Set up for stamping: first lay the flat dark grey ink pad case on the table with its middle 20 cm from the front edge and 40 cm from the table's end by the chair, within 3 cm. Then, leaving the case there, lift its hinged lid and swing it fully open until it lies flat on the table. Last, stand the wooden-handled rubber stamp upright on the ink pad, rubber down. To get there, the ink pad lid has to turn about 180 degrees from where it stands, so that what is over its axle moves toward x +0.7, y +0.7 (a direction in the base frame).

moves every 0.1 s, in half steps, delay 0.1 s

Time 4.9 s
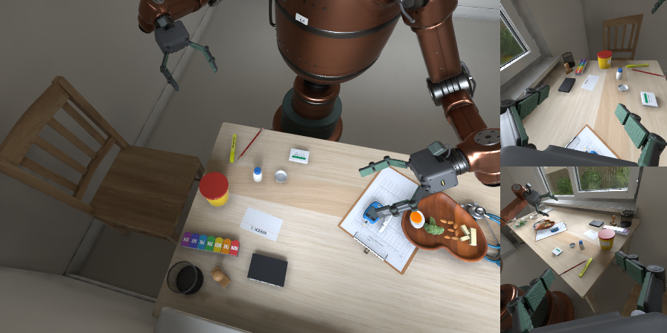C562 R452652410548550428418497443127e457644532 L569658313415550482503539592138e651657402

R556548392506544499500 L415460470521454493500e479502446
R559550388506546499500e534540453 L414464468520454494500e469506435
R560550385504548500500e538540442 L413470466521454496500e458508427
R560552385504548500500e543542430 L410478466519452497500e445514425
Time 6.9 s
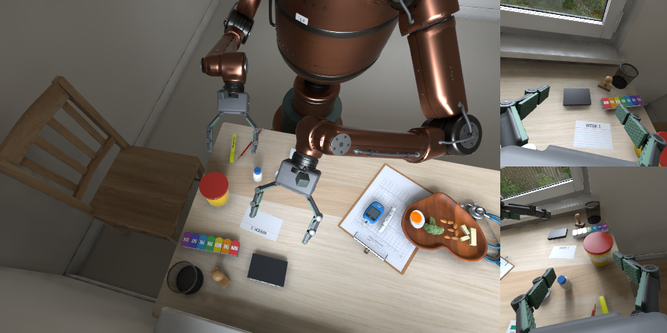C562 R479677358493557418400500508125e483663496 L512671293468564430411505546138e622641344

L483566471502462508500e401366400
L486572469502466508500e396400430
L488578468e411430454
L493570474501488502500e436454472
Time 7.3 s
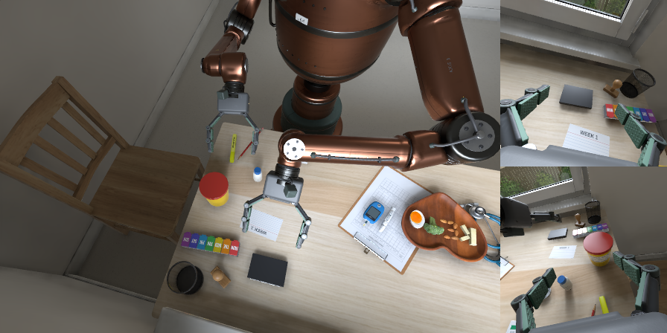C562 R479677358493557418400500508125e483663496 L508682288479562425404500527138e608618326

L498546483
hold
hold
hold
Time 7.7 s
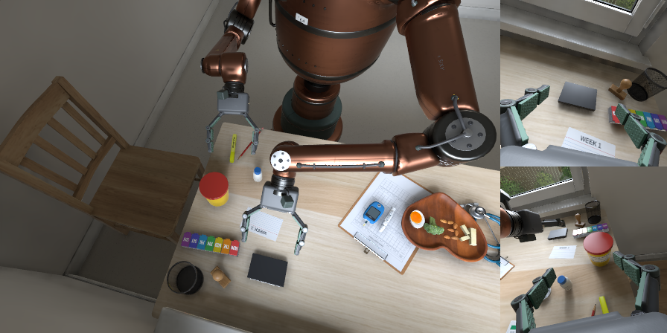C562 R479677357493557418400500508125e483663496 L508689285482562424403500524138e600613323

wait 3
L499498503
hold
hold
L500518487e490496498
L499538471500500500490e479492495
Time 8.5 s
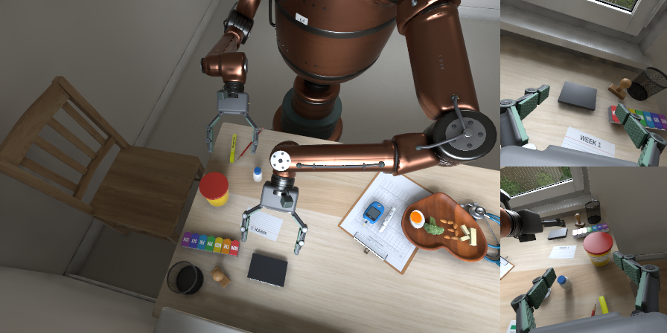C562 R479677358493557418400500508125e483663496 L508689285481563424403500524138e599613323

L498560458e468490494
L498568454e461490493
L498568461e456490494
L498562470e453492495
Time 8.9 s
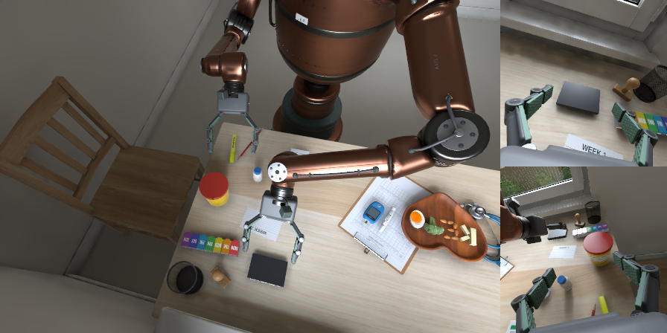C562 R479677358493557418400500508125e483663496 L507697280482563424403500524128e595611322

L497554481e458494497
L497542486e465494498
L500526491e477496499
hold
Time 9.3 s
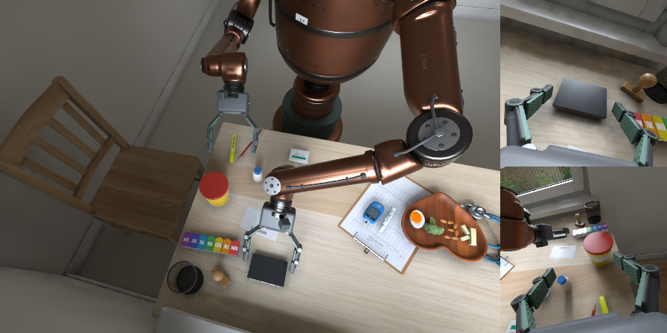C562 R479677358493557418400500508125e483663496 L507706276481563424403500524128e588611322

hold
L501500502502500499470
hold
hold
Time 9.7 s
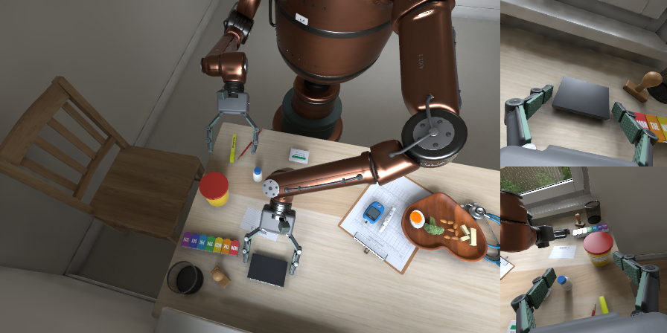C562 R479677358493557418400500508125e483663496 L507708275481563424403500524126e587610321

hold
hold
hold
hold
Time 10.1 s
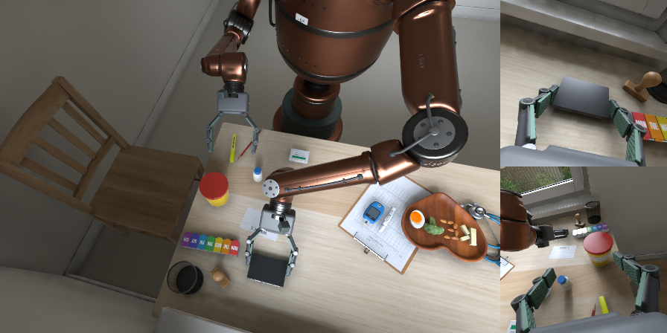C562 R479677358493557418400500508125e483663496 L507708275481563425403500524110e587610321

hold
L501500502
L501484502
L502466504
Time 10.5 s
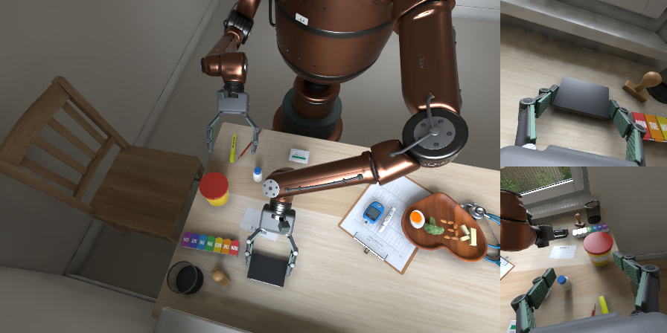C562 R479677358493557418400500508125e483663496 L507708275481563425403500524109e587610321

L506446512
L513438520
L513452520
hold
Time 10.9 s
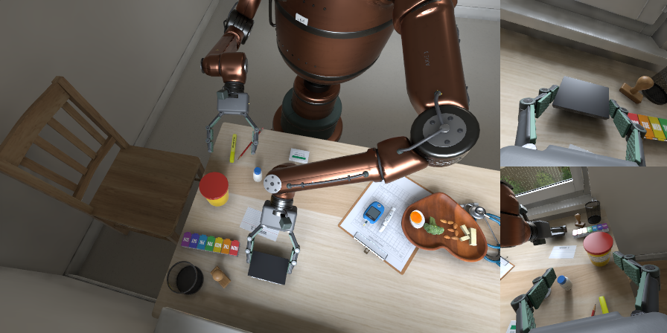C562 R479677358493557418400500508125e483663496 L508701277482563425403500524109e589606320

L503488505
hold
hold
hold
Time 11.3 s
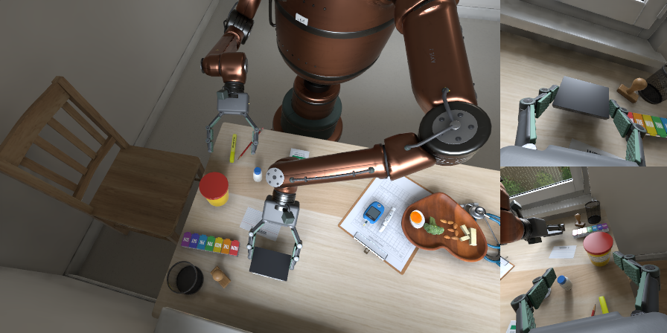C562 R479677357493557418400500508125e483663496 L509698278482563425403500524109e591604320

hold
L515500528498492501500
L533500559498486501500
L552500590500478500500
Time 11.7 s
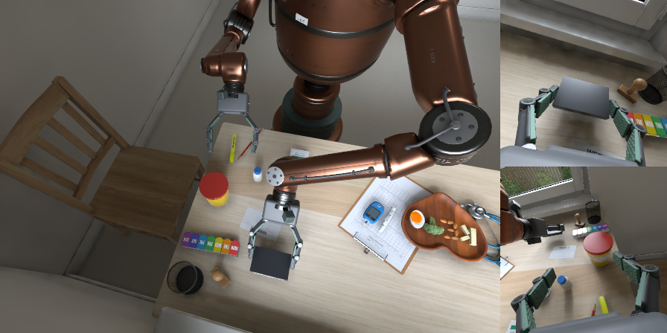C562 R479677357493557418400500508125e483663496 L510698280483563424402500522109e591604320

L563498607500474500500e498520505
L567500616500470500500
L569500620499468498500
L571500623499468498500e483538511
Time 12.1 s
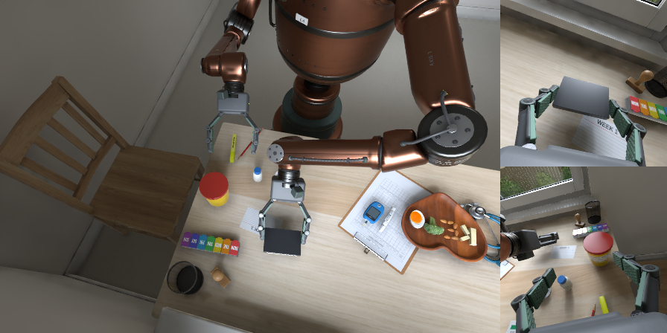C562 R479677358493557418400500508125e483663496 L518698294491563423401499511109e592607320

L571500623499468498500e466528509
L572500625499468498500e446514505
L571498623499468498500e429508506
L571498623499468498500e418504507
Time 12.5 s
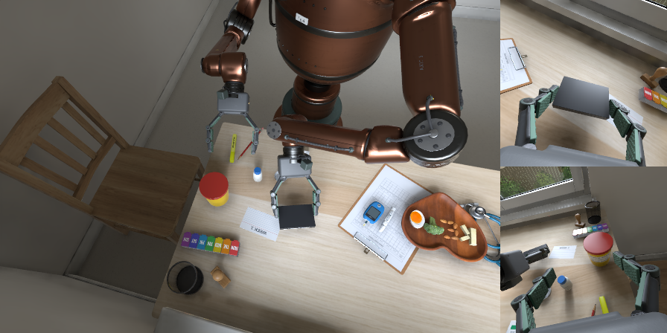C562 R479677358493557418400500508125e483663496 L531698316506563423400499492109e588611322

L570500621499468498500e412506509
L567506616499476498500e415512515
L562516605501482497500e433526519
L551530584e456540523
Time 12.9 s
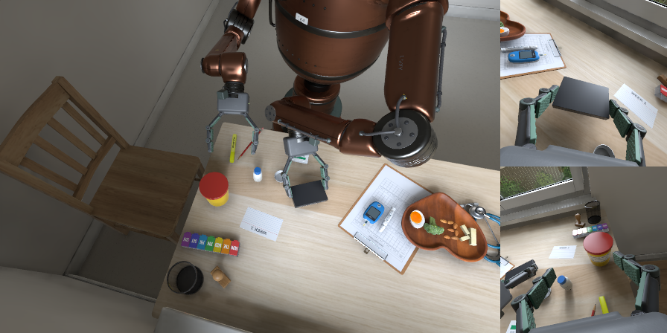C562 R479677358493557418400500508125e483663496 L541699335517563424403499477109e575613323

L538542564e472546524
L523548540
L511544521
L504530507
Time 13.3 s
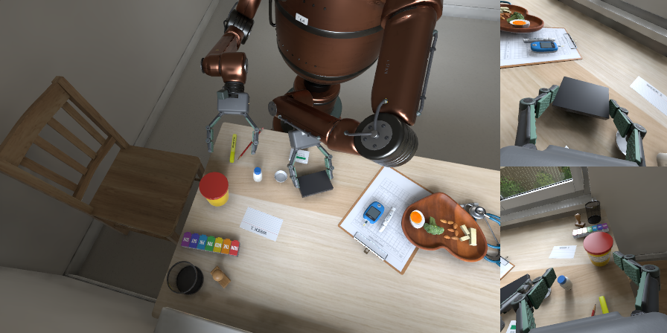C562 R479677358493557418400500508125e483663496 L547704344521563425404500474109e569619327

hold
hold
hold
hold
L500502500500500500513
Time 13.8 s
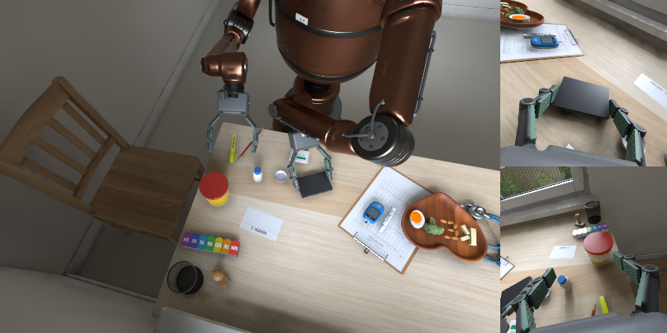C562 R479677358493557418400500508125e483663496 L547708345521563425404500474109e569622328

hold
hold
hold
hold
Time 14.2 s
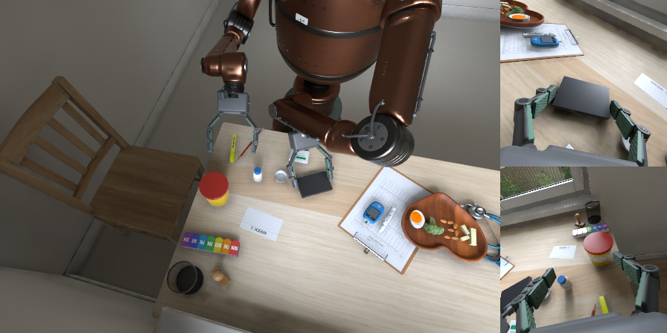C562 R479677358493557418400500508125e483663496 L548708345521563425404500474120e569622328

hold
R517504502500498500500 L501498497508500503500
R549514504497490499500 L503494492523500506500
R587524507497482499500 L503492489537500510500
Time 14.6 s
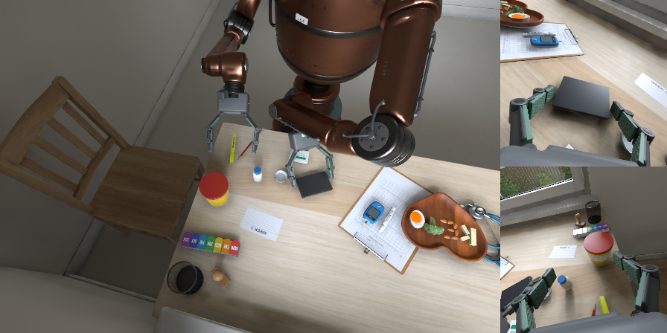C562 R480677358494557418400500507125e483663496 L547708345520564426404500474122e569621328

R617534509496476500500 L503494489545500513500
R633538510496472500500 L503498492548500514500
R642540512496470500500 L502500495548500514500
R643540511495470498500 L502500495548500514500
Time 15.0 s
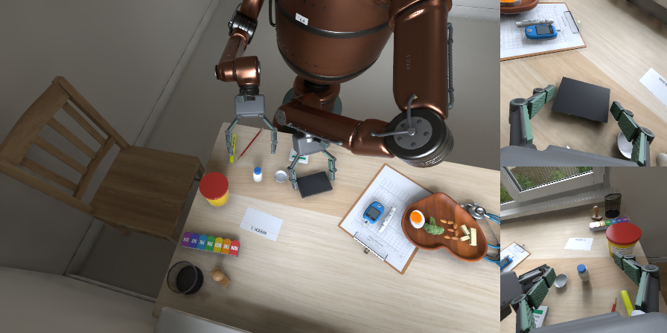C562 R498682359504556417400500495125e487666498 L548707343516581443404500474122e581610322

R646540512495470498500 L502500495548500514500e586414483
R645542510496472497500 L502500495548500514500
R645542510497478499500 L500500496549500515500
R639546502497484499500 L502502495549500515500
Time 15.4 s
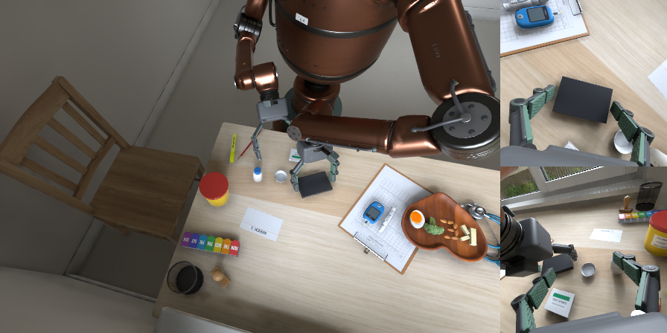C562 R521689360518554417402500479125e492668500 L548708343510594466403501474122e594597318

R629552487 L502502495549500515500
R607558471500496500500 L501504493549500515500
R578560455 L499506494550500514500
R550554449 L498504492540500513500
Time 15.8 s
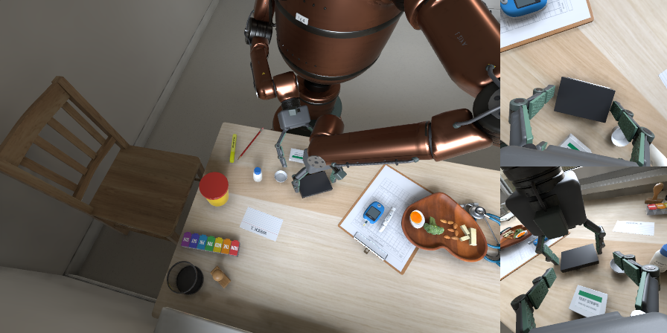C562 R541697358522553418403500474125e502671497 L549708342503600492403501474122e606587319

R530546453
R516532465
L498500501
hold
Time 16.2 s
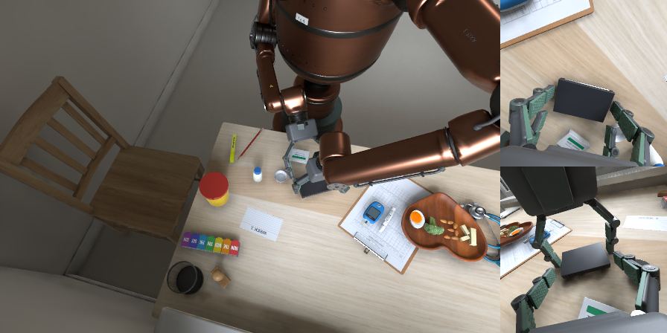C562 R546705351522553418403500474125e507670490 L549709341498600506403500474122e612584320

R501502497
R500500500500500500473 L500500500500500500476
R500500500
L500500500
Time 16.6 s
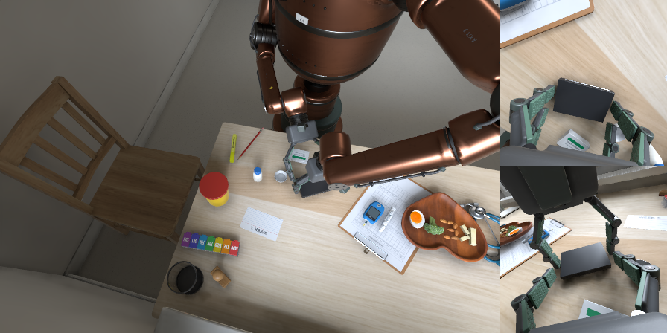C562 R546705350522553418403500474125e508670489 L549709341498600506403500474122e612584320

hold
hold
hold
hold
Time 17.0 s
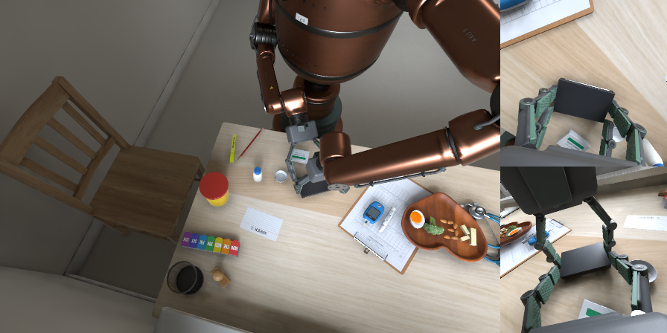C562 R546705350522553418403500474109e508670489 L549709341498600506403500474109e612584320

hold
R500496500
R502492499
R502484499
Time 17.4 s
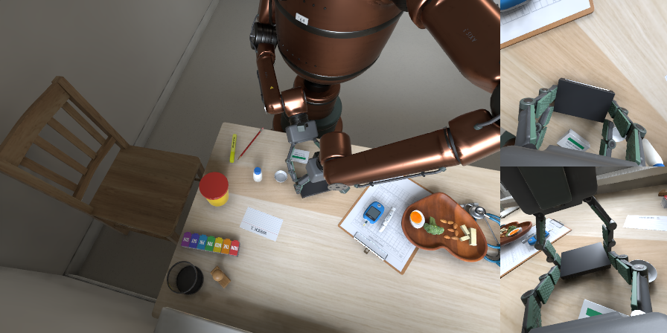C562 R546705350522553418403500474109e508670489 L549709341498600506403500474109e612584320

R501476497
R502468495 L500502500500498500500
R504462491
R504460491
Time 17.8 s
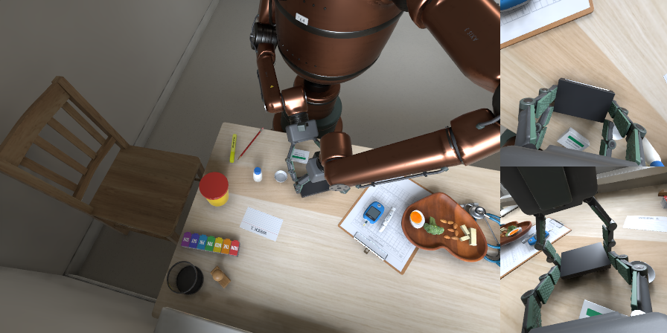C562 R546704350521555419403500474109e508670488 L548708341498600508403500474109e612583320

hold
hold
L500502500500500500500
hold
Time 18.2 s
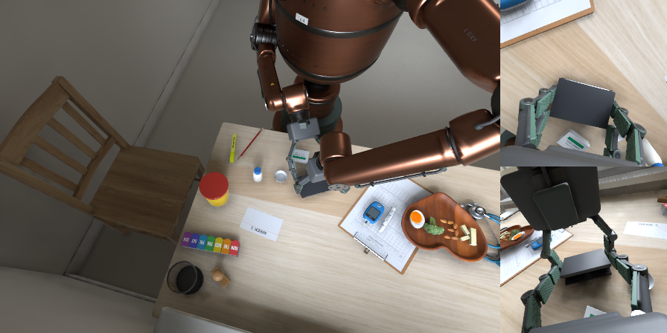C562 R546700349522554418403499474109e508669487 L549708341498600507404500474109e612584320

hold
R501498502 L500502500500500500512
hold
hold
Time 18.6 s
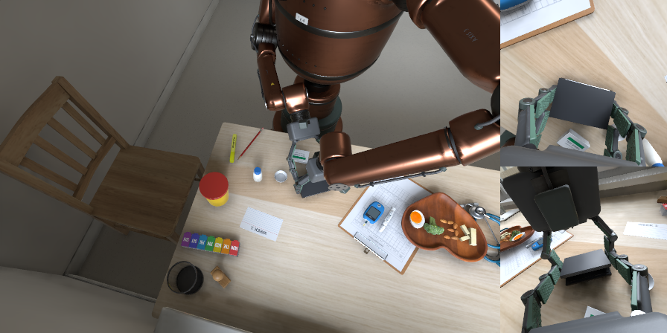C562 R547699348522553418403500474109e508669487 L549708341498600507403500474112e612584320

hold
L501498502
L501490502505500502500
L500478500511500503500
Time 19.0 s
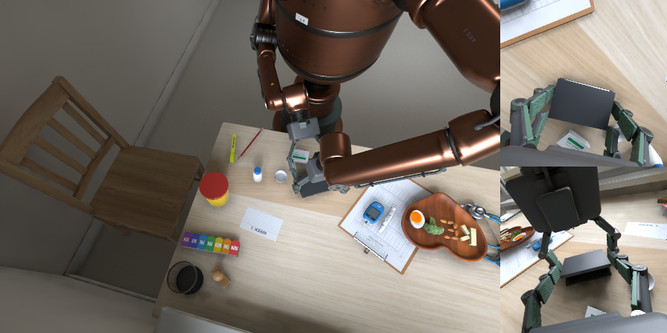C562 R547699349522553418403500474109e508670487 L549709341498600507403500474121e612584320

L501470497516500505500
L499466498516500505500
L500474500513500504500
hold
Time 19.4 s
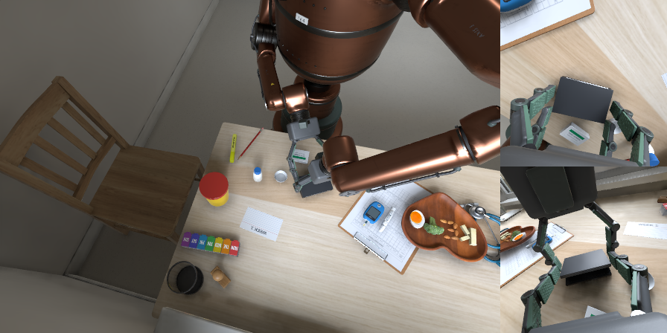C562 R547699349522553418403500474109e508669487 L549704341496599515404500474121e615581321

hold
L500498500500500500477
L500500500500500500500
hold
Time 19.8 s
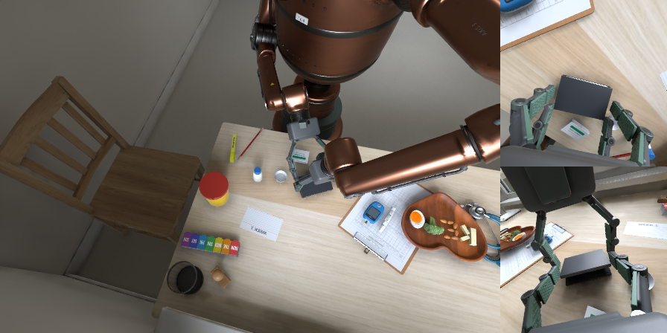C562 R546699349522553418403500474109e508670487 L549703341495598517403500474119e616580321

hold
hold
hold
hold
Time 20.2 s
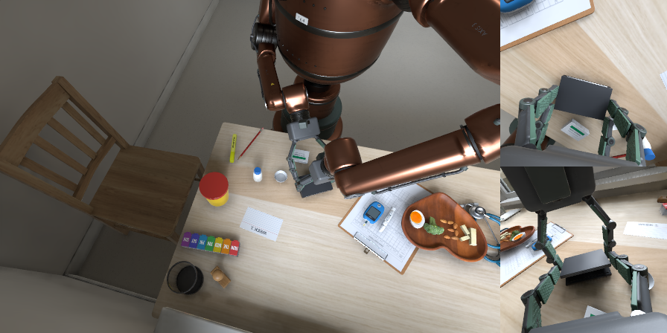C562 R546699349522553418403500474109e508670487 L549703341495598517403500474109e616580321

hold
R500498500500500500512
hold
hold
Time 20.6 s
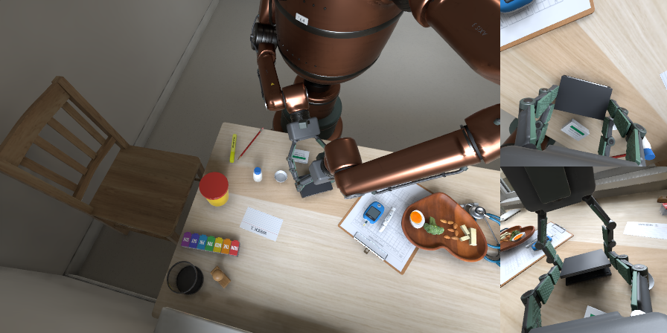C562 R546699349522553418403500474111e508670487 L549703341495598517403500474109e616580321

hold
R499502503 L500500500502500499500
R500514504 L501498497510500502500
R499528507 L502496495518500504500
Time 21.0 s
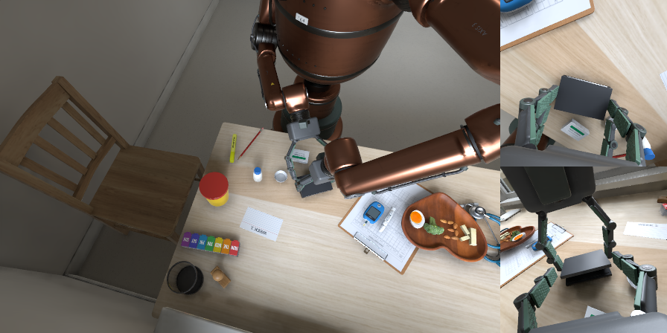C562 R546699349522553418403500474121e508669487 L549703341495598517403500474109e616580321

R497540508 L503494494526500507500
R497544508 L503494492531500507500
R497538506 L502494490536500508500
R497526504 L502494487539498509500
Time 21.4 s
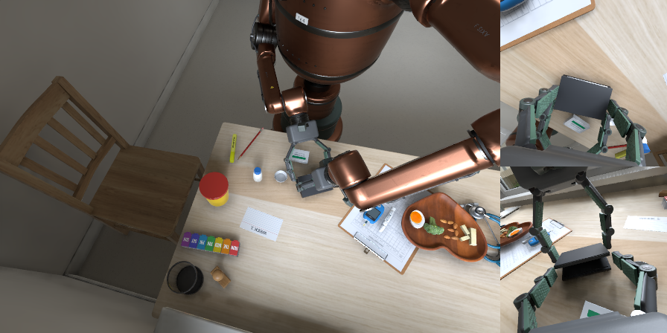C562 R546705350522553418403500474121e508670488 L549702340492595531403500474109e618581322

R499514503 L502494490531498508500
hold
hold
R501500502499500498477
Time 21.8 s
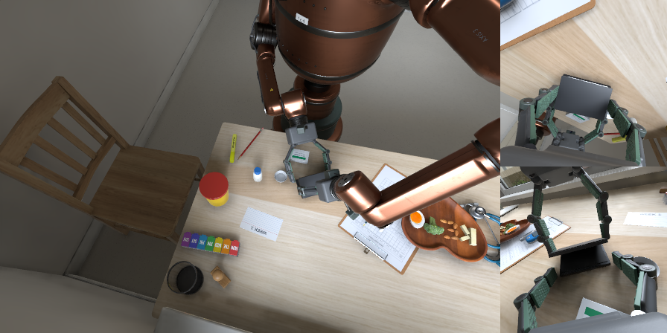C562 R546708350522553418403500474121e508670489 L550701338487588546404500474109e620584322

hold
R500500500
hold
hold
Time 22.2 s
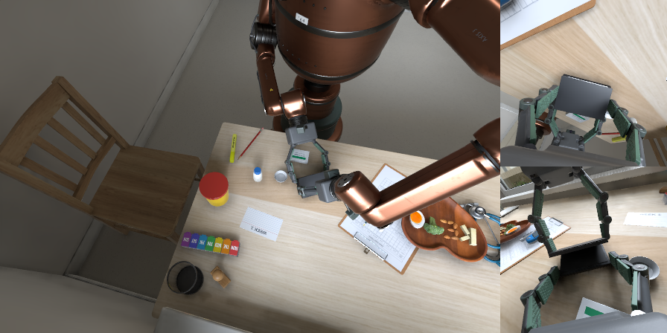C562 R546708350522553418403500474110e508670489 L549701338488588546404500474109e620584322

hold
hold
hold
L500500500500500500505
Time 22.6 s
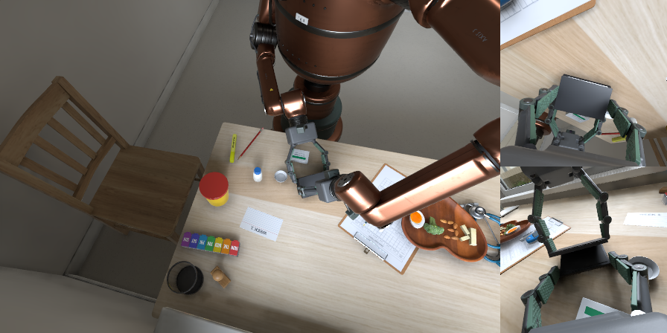C562 R546708350522553418403500474109e508670489 L549701338488588545404500474109e620584322

L502498495507500501500
L503494485513500504500
L507490474513500504500
L509488466
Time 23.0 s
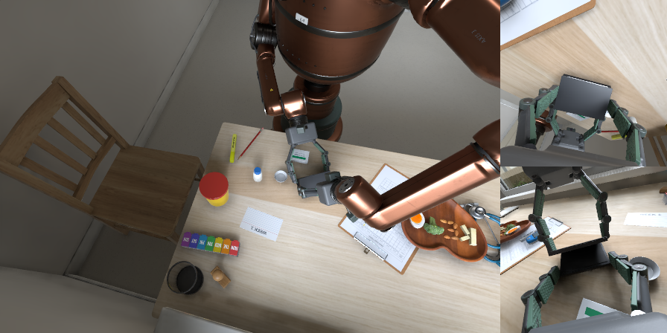C562 R546708350522553418403500474109e508670489 L550701337486585550404500474109e620585322

L512490458
L513496451495500498500e497490499
L513508451489500497500e495492498
L512520453481500494500e495490498
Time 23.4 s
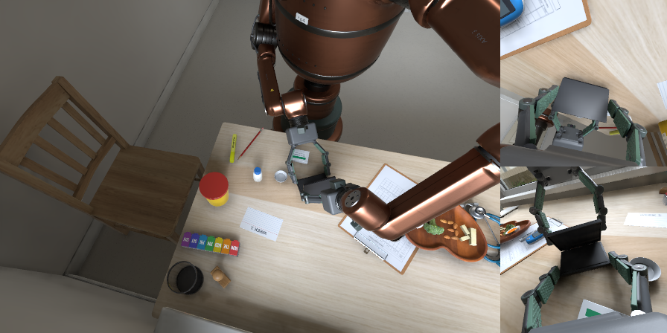C562 R546708350521553418403500475109e508670488 L551699332486584552404500474110e621585322

L510530463473500491500e495486498
L507536474466500491500
L503540485460500489500
L502540495458500488500
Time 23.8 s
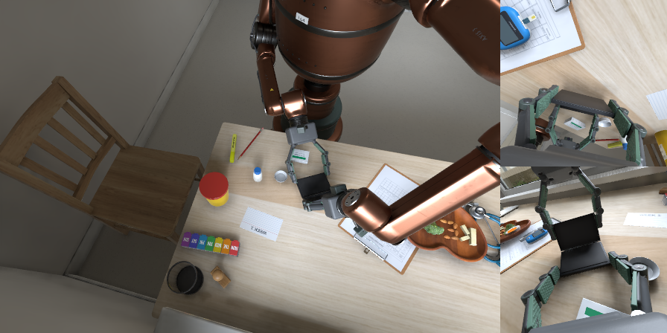C562 R546708350521553418403499474109e508670489 L553702325490591540403500474110e620583322

L501534502458500488500
R501502497502500499514 L498528505460500492514
R501502497 L497518506472500494500
hold
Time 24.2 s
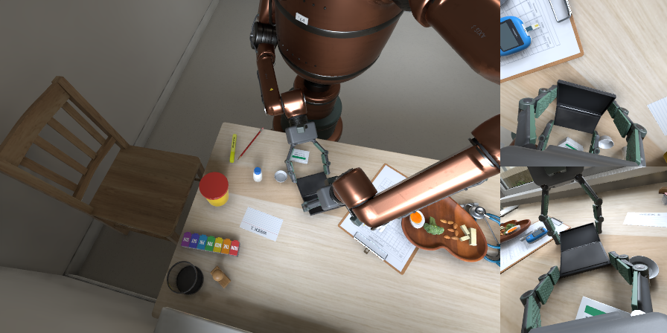C562 R546708350522553418403500474113e508670489 L553707324496598518404501474111e617581321

hold
hold
hold
R498494505 L499492503
R492476524 L501466502
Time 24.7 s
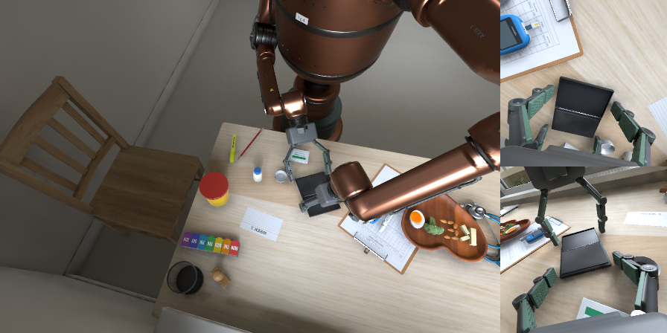C562 R546708350522553418403500474123e508670489 L553708324497599514404500474124e616581321

R481454546 L500432500498502501500
R462434561 L496404497492506502500
R437426562 L488390495486512503460
R409432543 L474394484478520505460
